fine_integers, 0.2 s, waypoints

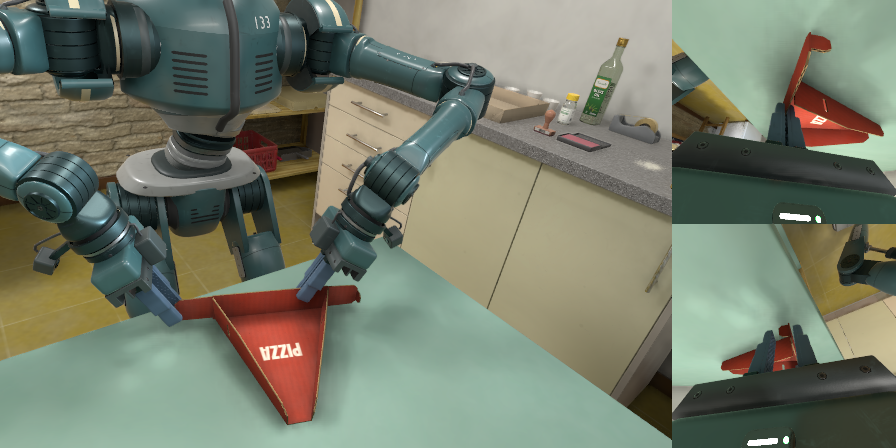R 387 -182 36, 14 48 -86, -96 28 -1, 26. L 431 1 37, -13 -48 -87, 96 -28 1, 1. Base. Camera 880 -305 466, -69 53 -49, 54 83 13
38664,-18182,3648,-16176,21424,4302,2600,43129,137,3723,22129,16588,-5845,101,0,0,0

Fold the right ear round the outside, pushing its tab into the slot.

40422,-18168,3172,-16502,21113,4541,2600,43063,155,3473,22176,16592,-5883,42,-32,-22,0
